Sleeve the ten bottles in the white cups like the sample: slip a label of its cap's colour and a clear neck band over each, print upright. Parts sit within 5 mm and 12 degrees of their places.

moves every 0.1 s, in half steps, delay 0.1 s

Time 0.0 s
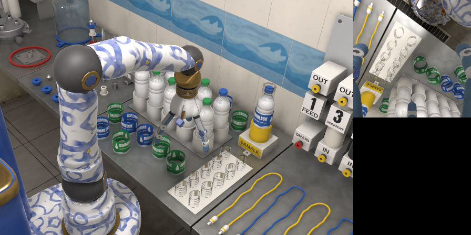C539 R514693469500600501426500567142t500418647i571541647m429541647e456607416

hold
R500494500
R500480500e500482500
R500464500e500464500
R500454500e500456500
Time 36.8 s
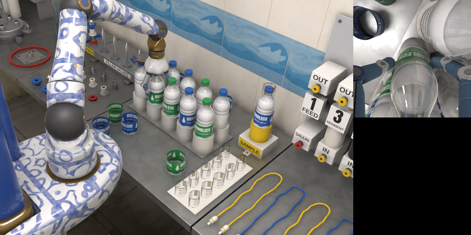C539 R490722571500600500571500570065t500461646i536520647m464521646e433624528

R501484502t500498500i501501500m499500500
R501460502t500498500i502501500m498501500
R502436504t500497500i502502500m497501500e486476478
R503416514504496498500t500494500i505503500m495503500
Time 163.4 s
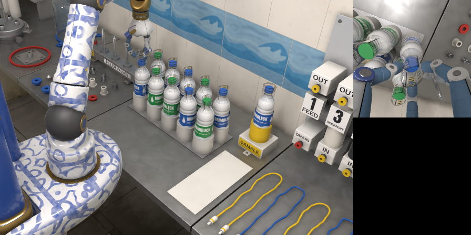C539 R475694587500600500444500583034t500476646i522512646m478513646e444613515

R502528499i497500499m501498499
R503522501
hold
R501504502
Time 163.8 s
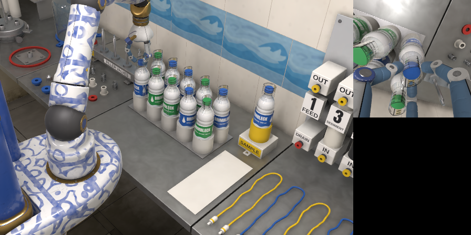C539 R475699586500600500444500583034t500476646i521513646m477513646e445614516

R501502502
hold
Rt500501500i499499500m502499500
Rm501500500
R501498502t500499500i501500500m499500500
R501492502t500499500i501501500m499501500
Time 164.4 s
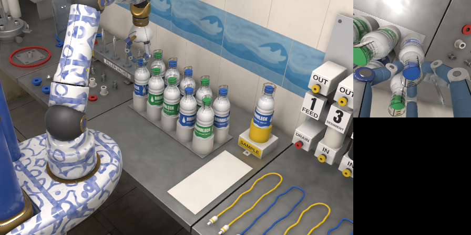C539 R475699586500600500444500583035t500475647i521513646m477513646e445614516

R503484501t500498500i502501500m498501500
R502466499t500497500i502502500m498501500
R500448491t500493500i505503500m495503500
R491438471t500489500i510505500m491506500
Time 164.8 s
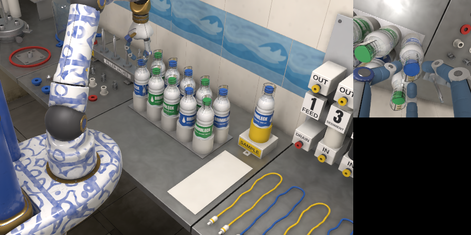C539 R475693586500600500444500583040t500472647i523514646m474514646e444611513

R483436446m493504500
R476448425m496502500
R471468411
R469488408
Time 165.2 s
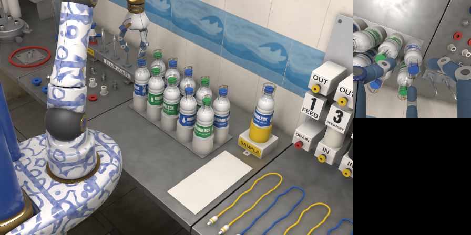C539 R470680573500600501444500583059t500462647i532519647m467519647e440601497

R467500404
R468508406
R469512412
R475512427
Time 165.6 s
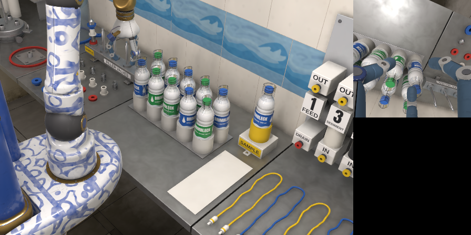C539 R463680552500600501444499583059t500462647i533519647m467519647e436595477

R481510442
R492508468
R500504491
hold
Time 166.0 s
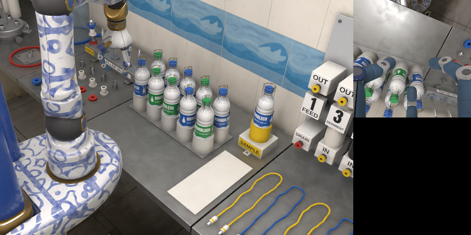C539 R459682541500600501444499583059t500462647i533519647m467519647e435594470

hold
R501502502
hold
hold
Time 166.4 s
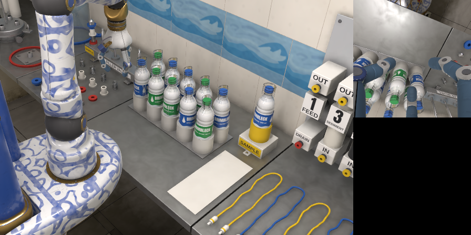C539 R459682542500600500444500583059t500462647i533519647m467519647e435594470

hold
hold
hold
hold
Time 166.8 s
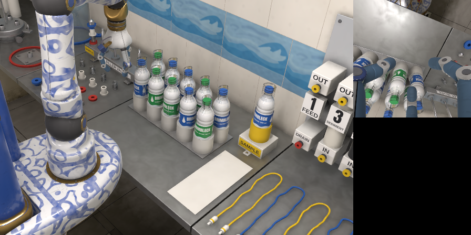C539 R459682542500600500444500583059t500462647i533519647m467519647e435594470

hold
hold
hold
hold
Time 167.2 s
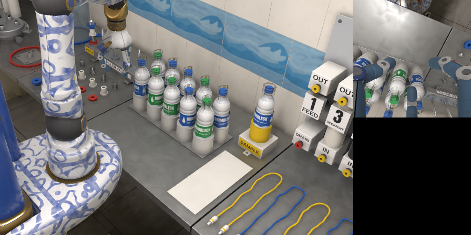C539 R459682542500600500444500583059t500462647i533519647m467519647e435594470

done
